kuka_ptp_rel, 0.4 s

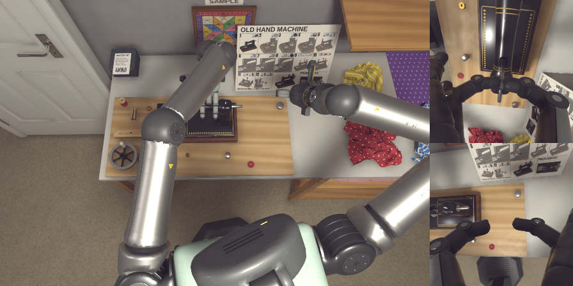R joints 139 57 -116 129 -75 -3 -101, 542 -271 377, 57 0 -82, -13 -99 -9, 28, tips 0 -24 129, 23 99 133, 0 22 131, -23 101 131. L joints 115 -14 -135 49 -70 53 -39, 637 -8 264, -5 4 -100, 98 -17 -6, 0, tips 0 10 128, 23 -78 145, 0 -7 130, -23 -81 144. Torso joints 765. Base. Camera 119 55 1199, 34 -5 -94, -18 -98 -1

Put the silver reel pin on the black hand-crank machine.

L: PTP_REL {A1 -0.65, A2 0.33, A3 0.39, A4 0.37, A5 0.35, A6 -1.02, A7 0.40}
